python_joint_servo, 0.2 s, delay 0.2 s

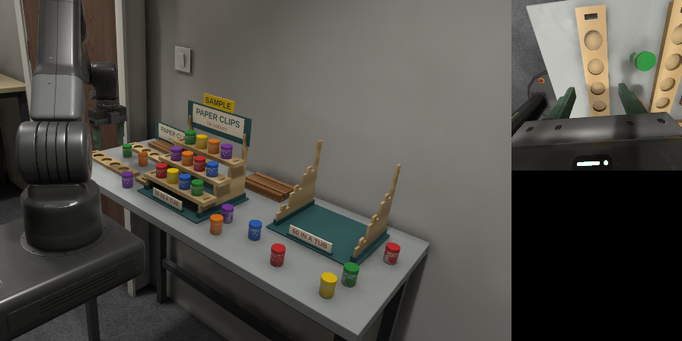R joints -57 48 82 0 50 -33, 407 407 898, 0 0 -100, 100 0 0, 70. Torso joints 486. Base. Camera -256 -732 1358, 73 57 -38, 64 -76 9
arm.servo_j([-0.988, 0.836, 1.432, -0.005, 0.875, -0.583])
arm.gripper.move(0.070)
torso.move(0.486)
base.move(0.000, 0.000, 0.000)

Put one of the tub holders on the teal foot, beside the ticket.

arm.servo_j([-0.983, 0.884, 1.438, 0.005, 0.818, -0.594])
